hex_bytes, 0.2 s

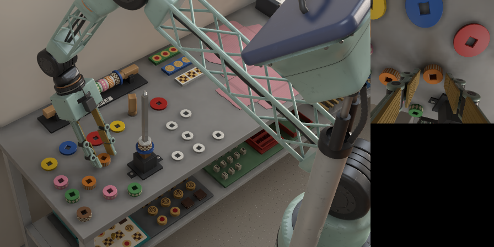R -192 1429 1270, 35 90 -26, 59 0 81, 54. Base. Camera 1463, 3 71 70, 100 -4 0

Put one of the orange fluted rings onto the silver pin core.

80B7FE8158007F3800CCB800800800
